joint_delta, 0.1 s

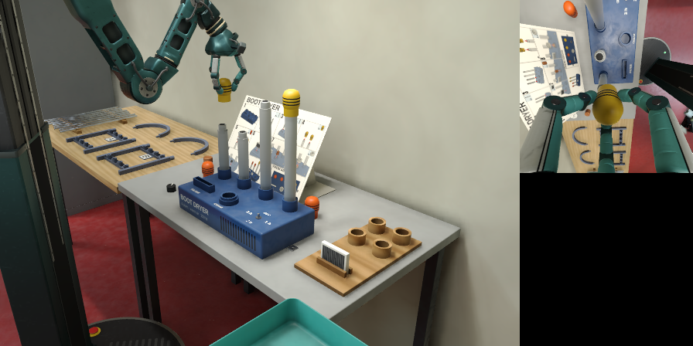R joints -31 19 127 -19 -109 -163, 424 167 383, 0 0 -100, -100 -4 0, 36, tips 0 -25 152, 24 14 152, -23 13 152. Torso joints 835. Base. Camera 385 -1159 676, 10 91 -39, 99 -11 -1

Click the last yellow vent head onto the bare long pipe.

R523515495500490496485t500535478i456476465m542477465 B500500500
